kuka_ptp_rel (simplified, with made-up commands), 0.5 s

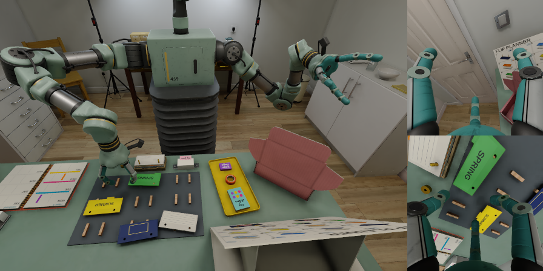R joints 105 46 -123 112 112 -77 88, 457 -247 76, 2 1 -100, 100 -5 2, 76, tips 0 -60 147, 34 20 147, -34 20 147. L joints 12 48 43 141 76 -97 143, 439 487 394, 98 17 -7, 17 -98 7, 142, tips 0 82 147, 71 -41 147, -71 -41 147. Torso joints 352. Base. Camera 914 -15 627, -76 10 -64, 12 99 1

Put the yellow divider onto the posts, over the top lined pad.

R: PTP_REL {A1 -5.70, A2 -1.07, A3 3.45, A4 -22.34, A5 7.36, A6 -2.46, A7 -21.26}
R: GRIP(77.0)
L: PTP_REL {A1 -0.02, A2 0.03, A3 0.04, A4 0.05, A5 0.04, A6 -0.03, A7 0.06}
